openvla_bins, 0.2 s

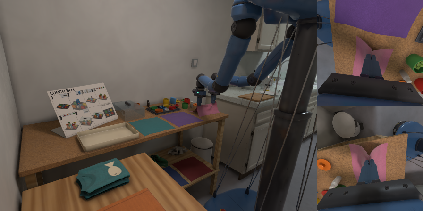R 486 -33 1622, -2 96 29, 55 26 -79, 2. L 340 -7 1529, -2 95 30, -55 -26 79, 2. Base. Camera 516, 2 -96 -29

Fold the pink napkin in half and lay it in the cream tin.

128 110 122 128 128 128 15 128 110 121 128 128 128 0 128 128 128
